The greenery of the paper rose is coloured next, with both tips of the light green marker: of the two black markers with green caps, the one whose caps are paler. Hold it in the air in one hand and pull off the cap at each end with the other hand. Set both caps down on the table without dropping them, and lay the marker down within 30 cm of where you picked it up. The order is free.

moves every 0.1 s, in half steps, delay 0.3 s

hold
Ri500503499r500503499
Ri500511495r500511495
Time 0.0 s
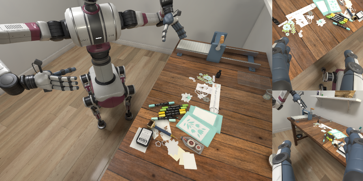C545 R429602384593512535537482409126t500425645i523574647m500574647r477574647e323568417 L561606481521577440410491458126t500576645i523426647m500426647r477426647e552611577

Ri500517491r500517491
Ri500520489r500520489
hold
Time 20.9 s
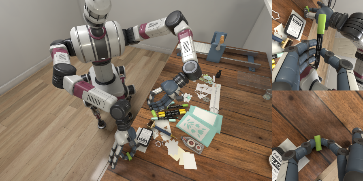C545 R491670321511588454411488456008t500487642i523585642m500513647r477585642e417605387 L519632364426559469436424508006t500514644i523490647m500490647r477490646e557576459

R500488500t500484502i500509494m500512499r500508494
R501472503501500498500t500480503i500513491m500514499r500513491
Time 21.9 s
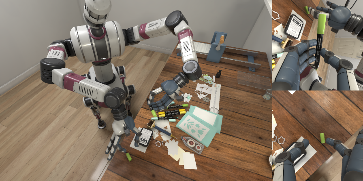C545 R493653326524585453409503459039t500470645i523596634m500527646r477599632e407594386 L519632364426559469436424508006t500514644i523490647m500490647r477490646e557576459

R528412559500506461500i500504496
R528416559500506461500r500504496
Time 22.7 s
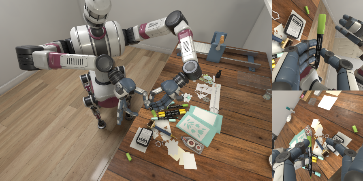C545 R506618349560562449420550467038t500471645i523602629m500527646r477602629e392579387 L519632364426559469436424508006t500514644i523490647m500490647r477490646e557576459

R512516496
hold
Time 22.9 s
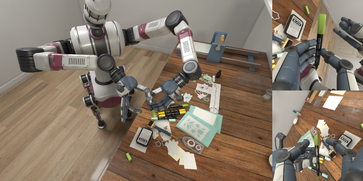C545 R509618351565557449425557468038t500471645i523602629m500527646r477603629e393581387 L519632364426559469436424508006t500514644i523490647m500490647r477490646e557576459

hold
hold
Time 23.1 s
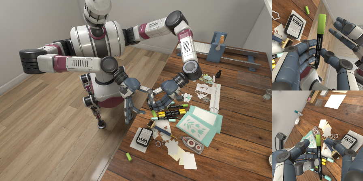C545 R512620351566556449426559469038t500471645i523602629m500527646r477603629e395583386 L519632364426559468436424508006t500514644i523490647m500490647r477490646e557576459

R509512499498500499500t500504500m500496500
R518524498498498499500
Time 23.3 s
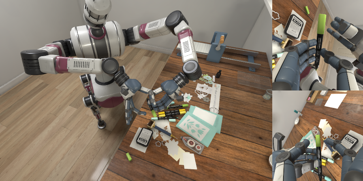C545 R513621351566555449426559469038t500471645i523602629m500527646r477603629e395584386 L519632364426559468436424508006t500514644i523490647m500490647r477490646e557576459

R522528498t500504500m500496500
R519522497t500504500m500496500
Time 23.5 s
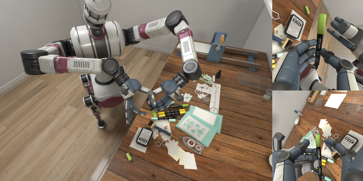C545 R513621351566555449426559468038t500472645i523602629m500527646r477603629e395584386 L519632364426559468436424508006t500514644i523490647m500490647r477490646e557576459

R514516497t500504500m500496500
R512512498t500504500m500496500 Lt500466480i500525486
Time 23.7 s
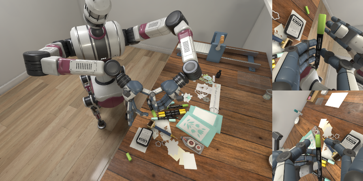C545 R515624351566555449426559467032t500474645i523602629m500524646r477603629e397585386 L519632364426559469436424508006t500514644i523490647m500490647r477490646e557576459

R506508500t500504500m500496500
Rt500504500m500496500
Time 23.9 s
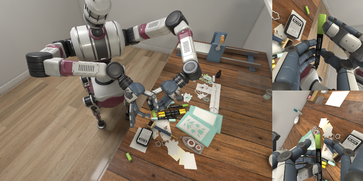C545 R517626350566555449426559467029t500476645i523602629m500522646r477603629e399586386 L519632364426559469436424508006t500514644i523490647m500490647r477490646e557576459

R500500500t500504500m500496500
Rt500504500m500496500
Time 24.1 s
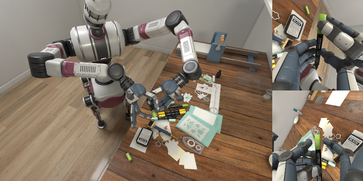C545 R518628350566555449426559467024t500478645i523602629m500520646r477603629e400587386 L519632364426559469436424508006t500514644i523490647m500490647r477490646e557576459

Rt500504500m500496500
Rt500504500m500496500
Rt500504500m500496500
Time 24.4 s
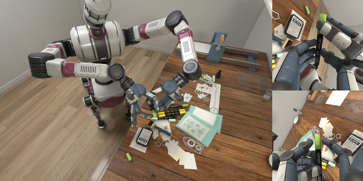C545 R518628350566555449426559467019t500481645i523602629m500517646r477603629e401588386 L519632364426559468436424508007t500514644i523490647m500490647r477490646e557576459

Rt500501500m500499500
R499498497t500514494i500497503m500478489r500497503
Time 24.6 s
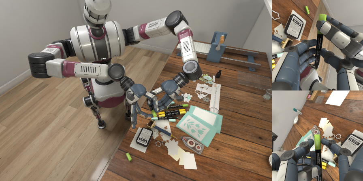C545 R518628350566555449426559467014t500483645i523602629m500515646r477603629e401588386 L519632364426559469436424508007t500514644i523490647m500490647r477490646e557576459

R500498494t500527484i500495504m500459472r500494505
R503496488t500536475i500494505m500450457
R504496484t500535476i500494505m500452459r500494505
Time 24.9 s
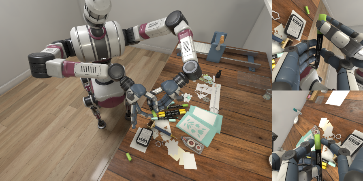C545 R518628350566555449426559467013t500484645i523602629m500515647r477603629e401588386 L519632364426559468436424508007t500514644i523490647m500490647r477490646e557576459

R503494477i500494505m500451459r500494505
R502492468t500533478i500493505r500493505
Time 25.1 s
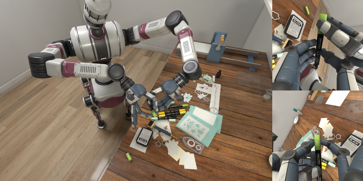C545 R518628349566555449426559467008t500486644i523599632m500512645r477599632e401588386 L519632364426559468436424508007t500514644i523491646m500490647r477490646e557576459

R503488460i500493505r500493505
R508490469i500493504
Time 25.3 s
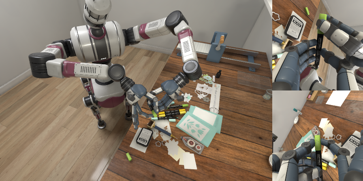C545 R519627349566555450426559467008t500487643i523596634m500512645r477596634e401588386 L519631364426559468436424508007t500514644i523491646m500490646r477490646e557576459

R507490471i500493504r500495503
R505492472i500493504
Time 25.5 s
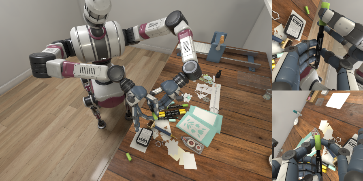C545 R519626345566555449426559467008t500487643i523592637m500513645r477592638e402588386 L519632364426559468436424508007t500515644i523491646m500490646r477490646e557576459

R504496480i500493504r500496502
R503498488i500494503r500496502
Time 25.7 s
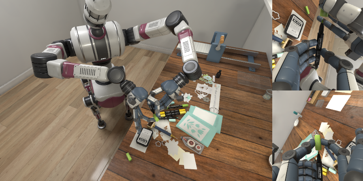C545 R520625342566555449426559467008t500487643i523588640m500513645r477589640e403588386 L519632364426559468436424508007t500515644i523491646m500490646r477490646e557576459

hold
Ri500497501r500496502
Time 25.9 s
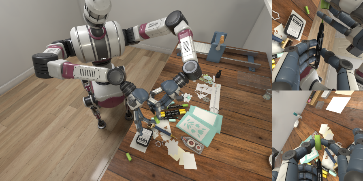C545 R520624339566555449426559467008t500487643i523584642m500513645r477587641e404589386 L519632364426559468436424508007t500515644i523491646m500490646r477490646e557576459

R500500500
hold
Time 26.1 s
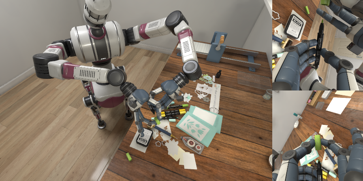C545 R521624338566555449426559467008t500487643i523581644m500513645r477584642e405589386 L519632364426559469436424508007t500515644i523491646m500490646r477490646e557576459

Ri500499500r500497501
R494494500 L499502502500504496500
R485484500 L500508504497512490500
R475480499499500502500r500498501 L501512509495522485500
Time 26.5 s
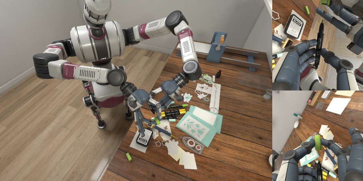C545 R521624338566555449426559467008t500487643i523578645m500513645r477581644e405589386 L519632364426559469436424508007t500515644i523491646m500490646r477490646e557576459

R468488494499496508500 L501518513491532479500
R463504485499494514500 L500522515491538475500
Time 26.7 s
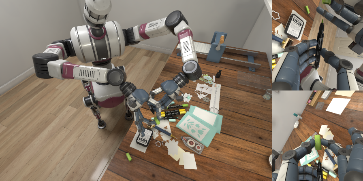C545 R520623338566555449426559467008t500487643i523577645m500513645r477579645e404589386 L519632365426561470434425510007t500515644i523491646m500490646r477490646e557576459

R461524478499492519500 L500524515491540473500
R462536472497490523500 L502524516490540472500
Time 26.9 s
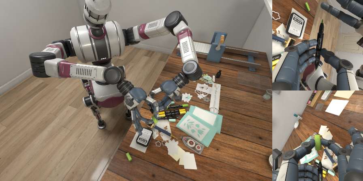C545 R517621338566555449426558467008t500487643i523577645m500513645r477578645e402587386 L519634366428564475431429518007t500515644i523491646m500490646r477490646e556576457

R462542470497488523500 L502524516490538472500
R464542471497488525500 L500522515490538472500
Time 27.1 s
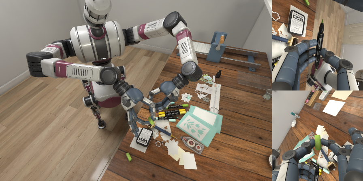C545 R513622336564559450423553465008t500487643i523577645m500513645r477578645e400586386 L520636368431570483428437530007t500515644i523491646m500490646r477490646e554576455

R464542471497490525500 L498522516491540473500
R464544471497490525500 L500524517491540473500
